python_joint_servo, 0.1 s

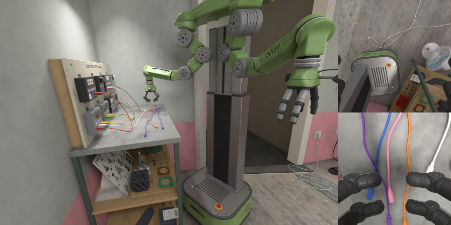R joints 62 -47 86 64 40 -126 17, 215 -490 935, -5 -6 -100, 82 -57 -1, 25, tips 18 -21 131, 18 20 131, -18 20 131, -18 -21 130. L joints 61 -44 93 67 114 155 -135, 240 478 1019, 0 -1 -100, 99 -14 0, 126, tips 18 74 147, 18 -74 147, -18 -74 147, -18 74 147. Torso joints 792. Base. Camera 876 598 1199, -58 -76 -28, -78 62 -7
right.servo_j([1.082, -0.824, 1.495, 1.119, 0.704, -2.203, 0.293])
right.gripper.move(0.025)
right.move_thumb(0.018, -0.021, 0.131)
right.move_index(0.018, 0.020, 0.131)
right.move_middle(-0.018, 0.020, 0.131)
right.move_ring(-0.018, -0.021, 0.130)
left.servo_j([1.058, -0.773, 1.619, 1.164, 1.990, 2.706, -2.353])
left.gripper.move(0.126)
left.move_thumb(0.018, 0.074, 0.147)
left.move_index(0.018, -0.074, 0.147)
left.move_middle(-0.018, -0.074, 0.147)
left.move_ring(-0.018, 0.074, 0.147)
torso.move(0.792)
base.move(0.000, 0.000, 0.000)

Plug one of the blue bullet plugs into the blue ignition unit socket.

right.servo_j([1.235, -0.857, 1.451, 1.134, 0.703, -2.123, 0.303])
right.gripper.move(0.026)
right.move_index(0.018, 0.021, 0.131)
right.move_middle(-0.018, 0.021, 0.131)
right.move_ring(-0.018, -0.020, 0.130)
left.servo_j([1.057, -0.773, 1.619, 1.164, 1.990, 2.706, -2.353])
